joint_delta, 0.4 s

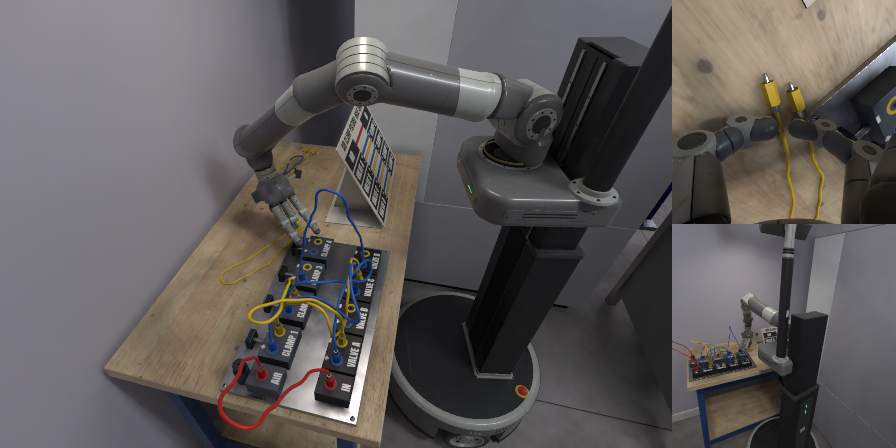R joints -15 68 -36 75 -113 -82 43, 636 -27 25, -28 15 -95, -59 75 29, 9, tips 0 -18 157, 30 124 158, 0 15 159, -30 121 160. Torso joints 867. Base. Camera 430 793 747, 6 -76 -65, -100 -6 -2

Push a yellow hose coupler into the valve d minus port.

R504519504489505510499501t500500501i500501499m500501502r500504497 B500500500
